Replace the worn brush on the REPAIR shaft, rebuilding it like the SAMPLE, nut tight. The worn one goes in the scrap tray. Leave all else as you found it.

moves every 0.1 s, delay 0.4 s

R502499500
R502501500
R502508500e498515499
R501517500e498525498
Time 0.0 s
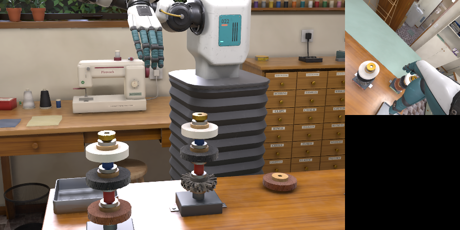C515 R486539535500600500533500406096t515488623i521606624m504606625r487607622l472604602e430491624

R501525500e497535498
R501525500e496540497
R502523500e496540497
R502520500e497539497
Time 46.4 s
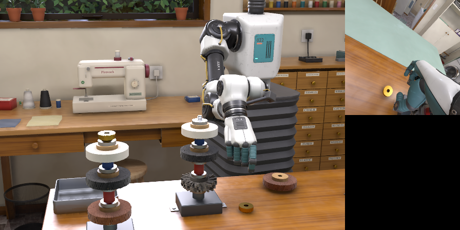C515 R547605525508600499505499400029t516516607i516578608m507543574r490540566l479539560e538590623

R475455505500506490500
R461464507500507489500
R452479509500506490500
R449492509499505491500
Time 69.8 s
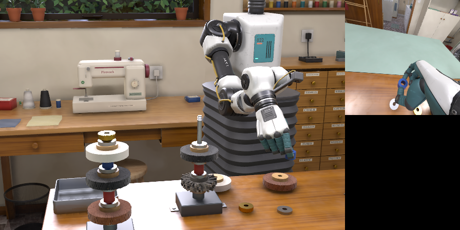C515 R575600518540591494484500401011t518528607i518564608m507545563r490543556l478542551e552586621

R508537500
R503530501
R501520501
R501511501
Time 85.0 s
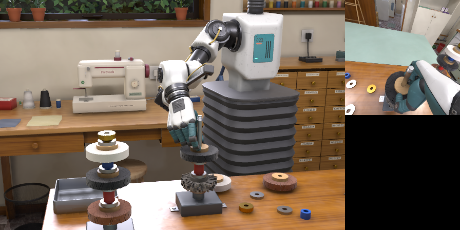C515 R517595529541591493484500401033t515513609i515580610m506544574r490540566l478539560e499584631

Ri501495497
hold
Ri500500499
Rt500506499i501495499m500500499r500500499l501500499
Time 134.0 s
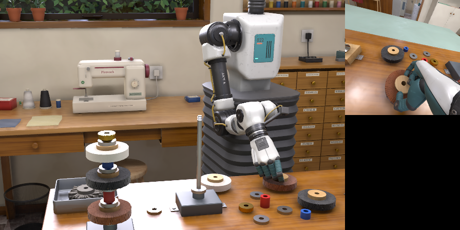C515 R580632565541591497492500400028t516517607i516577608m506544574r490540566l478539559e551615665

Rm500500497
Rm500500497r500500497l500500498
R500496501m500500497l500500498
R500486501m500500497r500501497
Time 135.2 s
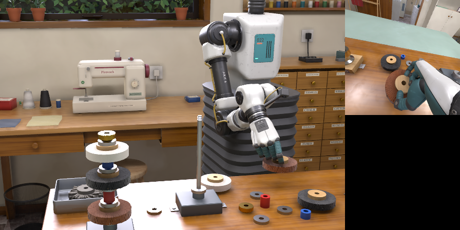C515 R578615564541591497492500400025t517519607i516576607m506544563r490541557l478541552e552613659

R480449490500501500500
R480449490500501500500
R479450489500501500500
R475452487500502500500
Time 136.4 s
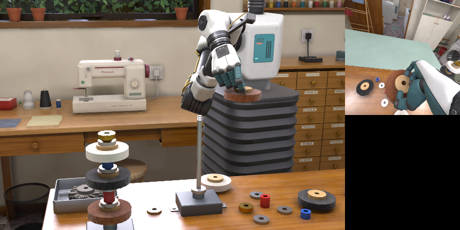C515 R544560545540591494486500401026t517519607i516576607m506545563r490542556l478542551e520582620

R470505484499501501500
R482510491
R493512497499501500500
R499508500
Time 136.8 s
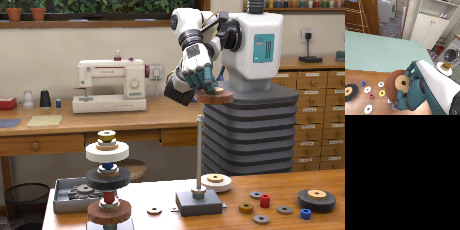C515 R524560533541591494484501401026t517519607i516576607m506545563r490542556l478542551e507573619

hold
hold
R501498502
hold
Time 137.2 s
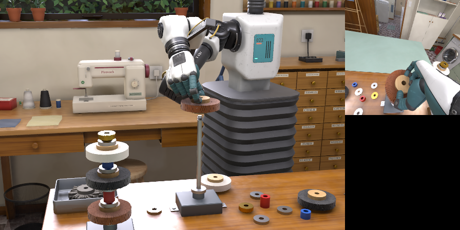C515 R518565529541591493483500401026t517519607i516576607m506545563r490542556l478542551e503571620

R501500502
R501502503
R501503502
R501503502
R501503502
R501503502
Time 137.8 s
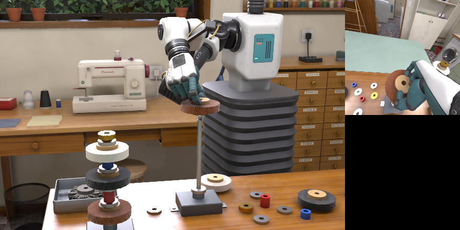C515 R518566529540591493483500401026t517519607i516576607m506545563r490542556l478542551e503572621

R501501501
R501499501
hold
hold
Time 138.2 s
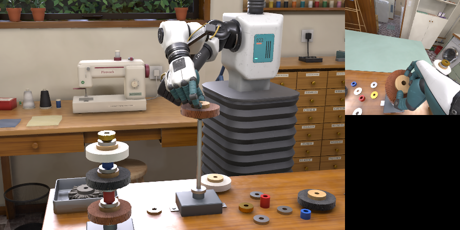C515 R518568530540591493483500401026t517519607i516576607m506545563r490542556l478542551e502573622

R501505502
R501512502
R500516502
R500517501
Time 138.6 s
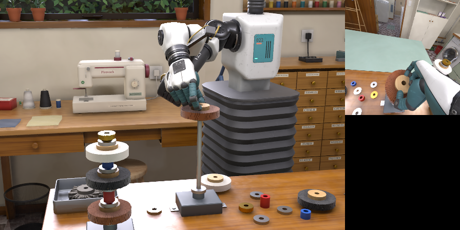C515 R518569529540591493483500401026t517519607i516576607m506545563r490542556l478542551e502574622

R501522501
R501527502
R501532502
R501535501
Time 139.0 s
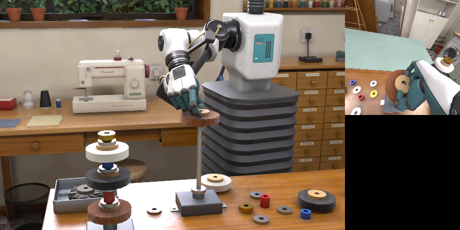C515 R518574530540591493483500401026t517519607i516576607m506545563r490542556l478542551e500576624

R501536501
R501536502
R501536501
R500535501
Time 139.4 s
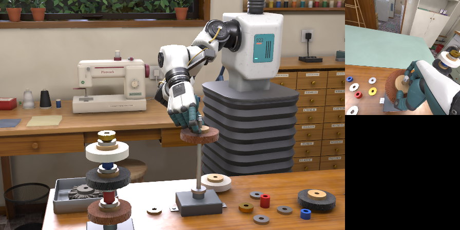C515 R518586530540591493483500401026t517519607i516576607m506545563r490542556l478542551e499581629

R501533502
R501528501
R501520501
R501511502
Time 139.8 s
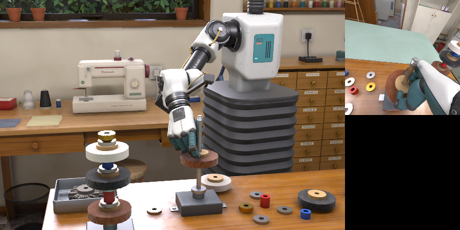C515 R518603529541591493483500401026t517520607i516576607m506545563r490542556l478542551e500587633

R500505502
R500500501
hold
hold
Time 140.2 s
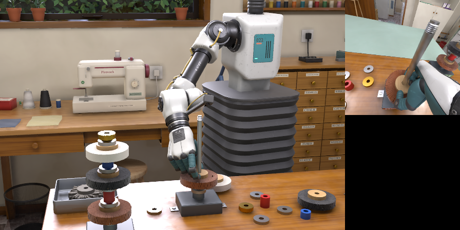C515 R518615529541591493483500401026t517520607i516576607m506545563r490542556l478542551e502591636

Rt500507498i501492498
Rt500499500i500499500
Rt499498501i500502500
Rt499496502i499504503
Rt499497502
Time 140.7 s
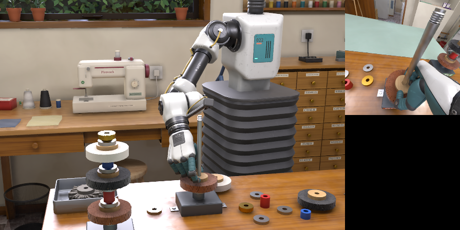C515 R518617530540591493483500401026t517520607i516576607m506545563r490542556l478542551e502591637

hold
Rt500498501
R501500501t500498501i500502501
R501494501
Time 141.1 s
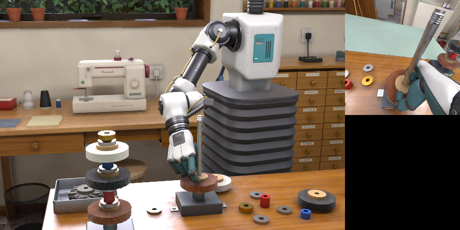C515 R518617530540591493483500401029t516517608i516579608m506545563r490542556l478542551e502591637

R501484501t500499501
R501470501m500499502r500499502l500499501
R501460502m500499506r500499504l500499504
R501453502t499500500i500499500l500499503
R501451501m500500506r500499506l501499505
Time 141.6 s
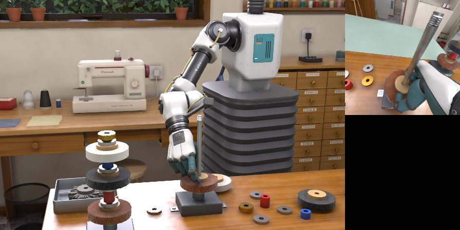C515 R518616530540591493483500401033t516514610i515580611m506545563r490542556l478542551e502591636

R501452501m500500506
R500451501t500499499r500499505l500500503
R500451501m500500503r500500502l500500502
R501452502r500500502
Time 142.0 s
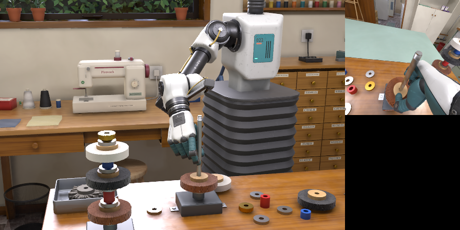C515 R518601530540591493483500401033t516514610i515581611m506544568r490541560l478540554e499586633

R493456500t500502500i500498499l501499502
R479464497500501500500t500508499i501492498m500500498r500500499l501500500
R464476494500503500500t500504499i500498500m499500500r501500500l501500501
R452490492500505500500t501508498i501494499m500500498r500500498l500500498
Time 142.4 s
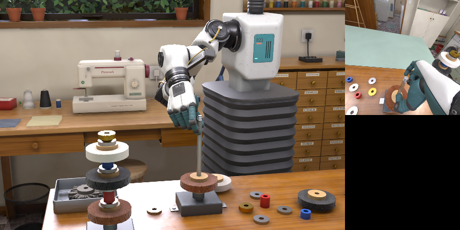C515 R517581529540591493483500401033t515513609i515580611m506544573r490540565l478540558e499579627

R450507492500505500500t500497499i499504499m500500501r500500501l500500501
R455522493500505500500t500501500i500498499m501500500r500500499l500500499
R467536496500505501500t500495499i500504498m500500502r500500501l500500501
R482546498499505501500
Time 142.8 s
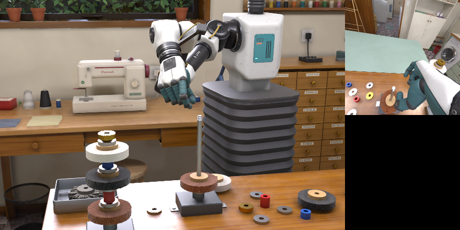C515 R509567528540591492481500402025t515519608i516575610m506544573r490540565l479539559e499569622

R493551500499504501500
R499553501500504500500t500499500
R501553502500504500500
R501554502499504500500
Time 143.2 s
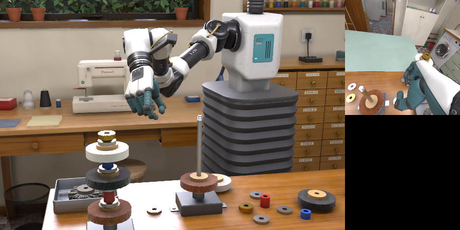C515 R490576524540591490474501403025t516519608i516575609m507544573r490540565l479539559e493567624

R501554502499503500500
R501552502500503500500
R501543502500503501500
R502532502
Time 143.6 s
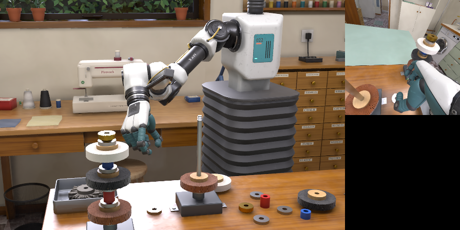C515 R488599523539591488469501405030t516516607i516578607m506544574r490540566l478539559e492575630

R501518502
R501505501500501500500
R501499501
hold
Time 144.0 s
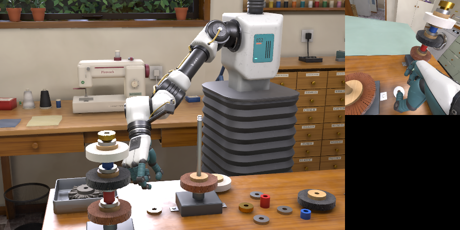C515 R488622523538591486464500407030t516516607i516578607m506544574r490540566l478539559e496583633

hold
R501508502
R501519501
R501522501
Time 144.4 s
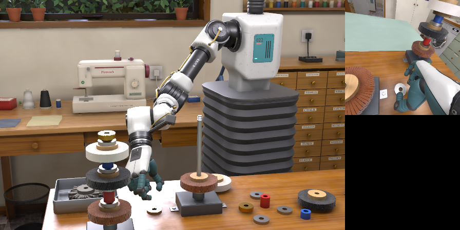C515 R488627523538591485463500407030t516516607i516578607m506544574r490540566l478539559e498584632

R501516501
R501512502
R501508502
R501504502
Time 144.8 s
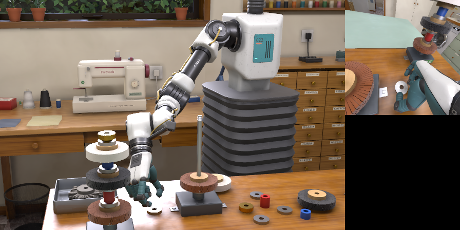C515 R488633523538591485463500407030t516516607i516578607m506544574r490540566l478539559e500585632

hold
hold
Rt500505499i500494500
Rt500506500i500499500
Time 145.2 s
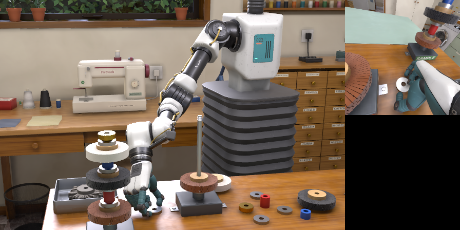C515 R488638523538591485463500407030t516516607i516578607m506544574r490540566l478539559e502585630

Rt500505499i500495499m500500498r500500499l501500499
Rt501509498i501491497m500500497r500500497l501500497
Rt501511497i502488496m500500497
Rm500500497r500500497l501500497
Rt501511497i502490497m500500497r500500497
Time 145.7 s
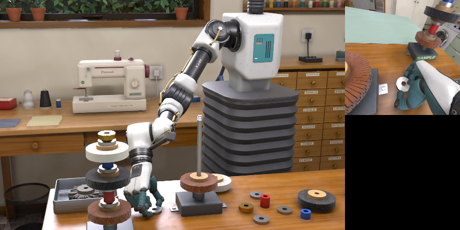C515 R488639523538591485463500407024t516520607i516575607m506544574r490540566l478539559e503585630

Rt501512497i502489497m500500497l500500498
Rt501512496m500500497r500500497l500500498
R500495501i501488496m500500497l500500498
R500485501m500500497r500501497l500501498
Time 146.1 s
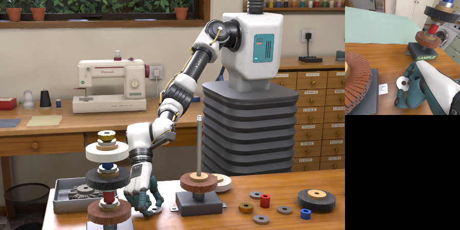C515 R488639523538591485463500407020t517523606i517572606m506544570r490540562l479539556e503586630

R501473502
R501461502m500500497l500501498
R501453502499499500500m500501498r499501499
R500448502500498500500
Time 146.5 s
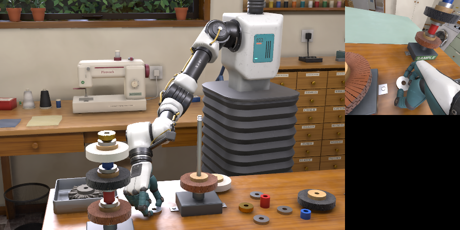C515 R488638523538591485463501407019t517523607i517572607m506544566r490540559l479540553e502585630

R501445501500497500500
R501443500500497500500t500512496m500500499r500501499l500501500
R501443501500496500500
R501442502500496500500
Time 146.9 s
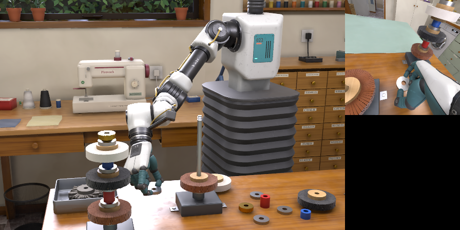C515 R488622523538591485464500407020t517523607i517572607m506544563r490541557l478541551e497584633

R501443502500496500500
R503443502500496500500
R509445503500496500500
R522453505500496500500
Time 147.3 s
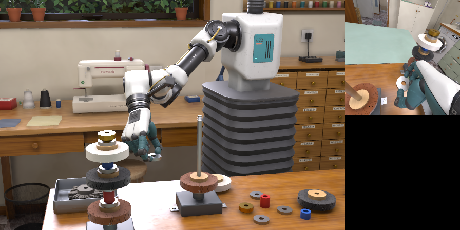C515 R488598523538591487469500405020t517523607i517572607m506545562r490542556l478542551e492576630

R535460508500495500500
R545475510500495500500
R549488511500495500500
R546500510500495499500
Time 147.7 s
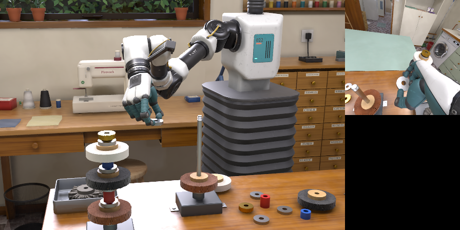C515 R490575524539591489474500404020t517523607i517572607m506545562r490542556l478542551e493568625

R536504508500496499500
R522510506
R511513503
R504509502
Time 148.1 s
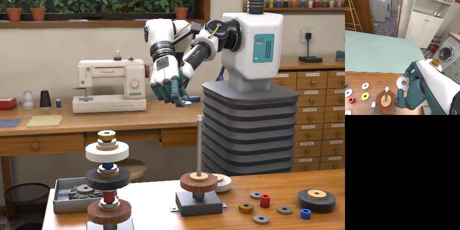C515 R509567528539592492481500402020t517523607i517572607m506545562r490542556l478542551e498569622

hold
hold
hold
R501499502
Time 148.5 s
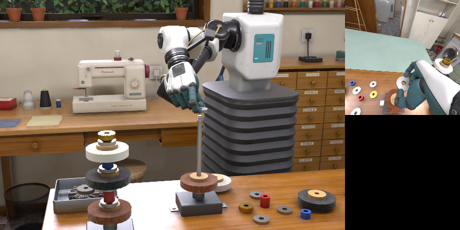C515 R517572529540591493483500401020t517523607i517572607m506545562r490542556l478542551e501574623

R501501503
R501503503
R501503502
R501504501
R501504501
R501503502
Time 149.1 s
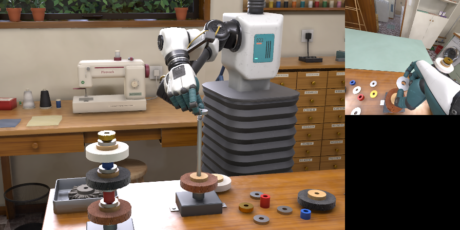C515 R517573530540591493483500401020t517523607i517572607m506545562r490542556l478542551e501575624

R501500502
hold
hold
R501509501
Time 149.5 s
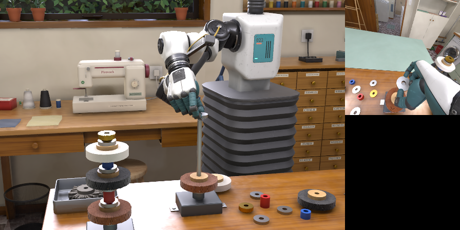C515 R518575530540591493483500401020t517523607i517572607m506545562r490542556l478542551e500576625

R501522501
R501531502
R501534502
R501536501
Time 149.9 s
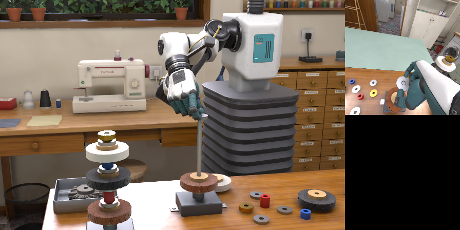C515 R518576530540591493483500401020t517523607i517572607m506545562r490542556l478542551e500577625

R501536501
R501536502
R500536502
R500532501
